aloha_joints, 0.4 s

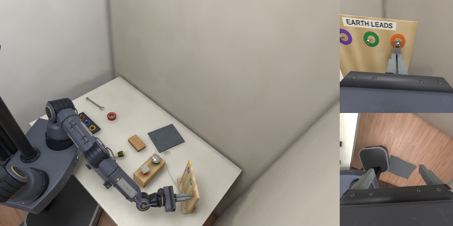R joints 28 -9 5 96 -18 84 -23, 303 -416 1194, 0 0 -100, 0 -100 0, 110. L joints -33 102 -39 35 -97 50 -44, 796 -5 953, 94 34 1, 34 -94 0, 2. Torso joints 576. Base. Camera 642 -442 2021, -3 67 -75, 97 20 14
[-0.574, 1.780, -0.682, 0.612, -1.690, 0.872, -0.776, 0.02, 0.489, -0.151, 0.082, 1.680, -0.309, 1.474, -0.398, 1.00, 0.576, 0.000, 0.000, 0.000]

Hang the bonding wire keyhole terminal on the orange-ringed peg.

[-0.576, 1.780, -0.684, 0.616, -1.692, 0.872, -0.769, 0.22, 0.489, -0.151, 0.082, 1.680, -0.309, 1.474, -0.398, 1.00, 0.576, 0.000, 0.000, 0.000]
